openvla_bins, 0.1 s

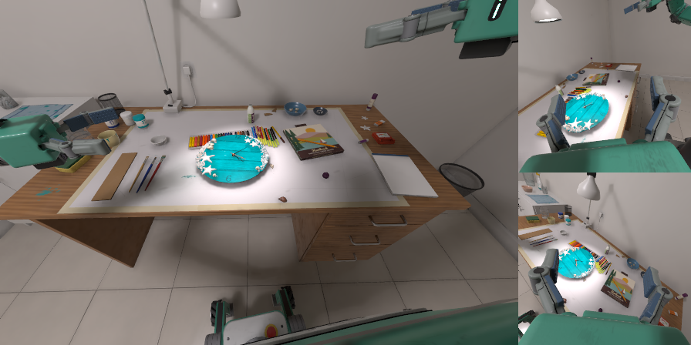R 199 -219 262, -58 -37 73, 78 -51 37, 116. L -265 -83 313, 90 -28 35, 45 60 -66, 116. Base. Head -10 48. Camera 496, 0 -67 -74

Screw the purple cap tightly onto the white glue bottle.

128 128 128 128 128 128 167 128 128 128 128 128 128 167 128 128 128 128 128
